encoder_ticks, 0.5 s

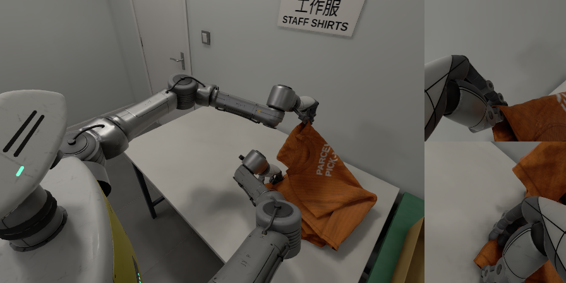R joints 79 0 -97 55 46 -62 90, 731 159 21, 0 -7 -100, 100 1 0, 41, tips 14 22 134, 24 80 135, 6 80 135, -11 81 131. L joints 86 46 -85 80 38 -52 78, 888 155 317, 37 0 -93, -93 -1 -37, 0, tips 17 -43 134, 26 -55 136, 7 -53 136, -11 -51 131. Torso joints 741. Base. Camera 193 -257 792, 39 67 -63, 86 -51 -2
2942,2048,944,2669,2574,1348,3068,41,14,22,134,24,80,135,6,80,135,-11,81,131,3025,2566,1086,2962,2478,1460,2939,0,17,-43,134,26,-55,136,7,-53,136,-11,-51,131,741,0,0,2048

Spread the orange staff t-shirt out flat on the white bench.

2936,2043,942,2657,2573,1354,3066,42,14,22,134,24,80,135,6,80,136,-11,81,131,3025,2565,1086,2960,2479,1461,2938,0,22,-83,113,18,-29,123,5,-39,128,-11,-52,131,741,0,0,2048
